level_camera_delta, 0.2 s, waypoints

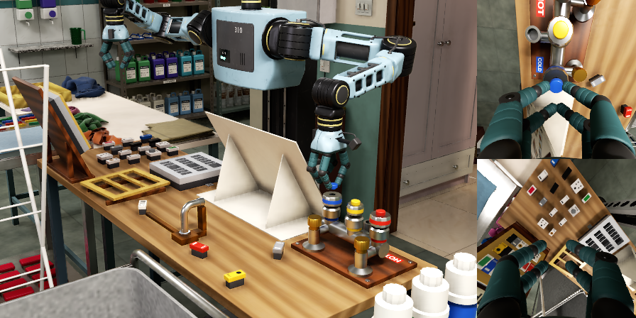R -415 329 2089, 0 100 0, 99 0 -16, 27, tips 19 -22 131, 19 22 131, -19 22 131, -19 -22 131. L 215 514 1415, 0 100 1, -76 0 -65, 15, tips 18 15 131, 19 -16 130, -19 -5 127, -19 7 128. Base. Camera 684, 0 31 95, 100 1 0

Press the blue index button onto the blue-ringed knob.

R500500500t500500500i500500500m500500500r500500500 L500502500500500500486t500490496i500517493m500506497r500494497 B500500500
